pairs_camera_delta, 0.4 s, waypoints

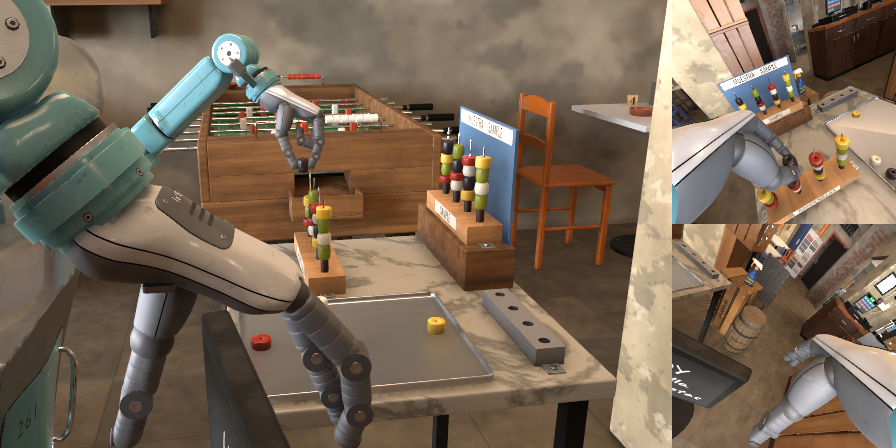R -54 107 371, 1 95 31, 100 -4 9, 96, tips 15 -12 123, 21 106 124, 4 106 125. L -54 -107 1155, 7 99 -8, -99 5 -14, 6, tips 16 -31 124, 16 -58 125, 6 -44 64. Base. Camera 447, -1 -95 -31

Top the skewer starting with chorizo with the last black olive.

R: position x=+0 y=+0 z=+0 | L: position x=+8 y=-30 z=+85 rotation rx=+0.5 ry=-0.3 rz=-0.1 grip=-6 thumb thumb_x=+1 thumb_y=-13 thumb_z=-4 index index_x=+2 index_y=+11 index_z=-4 middle middle_x=+0 middle_y=+0 middle_z=+0
